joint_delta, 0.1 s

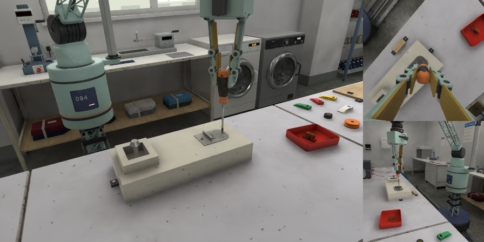R joints -23 46 73 0 61 -101, 883 367 251, 0 0 -100, 82 57 0, 31. Torso joints 146. Camera 1455 -29 461, -82 36 -45, 43 90 -5

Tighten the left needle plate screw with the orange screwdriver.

R500501500501500704469
